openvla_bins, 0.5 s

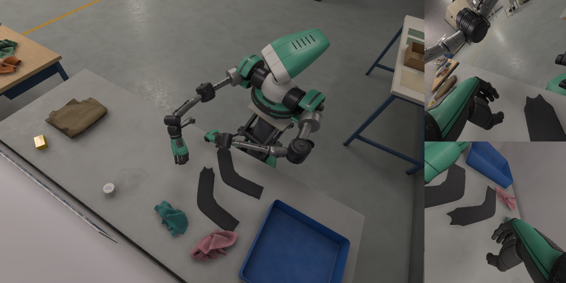R -162 84 1157, -17 56 81, 47 77 -43, 31, tips 15 24 124, 21 70 125, 4 70 125, -13 71 121, -28 72 109. L 15 6 1234, -9 50 86, 46 79 -41, 31, tips 14 -24 124, 21 -70 126, 4 -70 125, -13 -70 121, -27 -72 109. Base. Camera 1161, 5 -57 -82

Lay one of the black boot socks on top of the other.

128 128 128 128 128 128 84 128 128 128 128 128 128 128 128 128 128 128 128 128 128 128 128 128 128 128 128 128 82 128 128 128 128 128 128 128 128 128 128 128 128 128 128 128 126 192 120
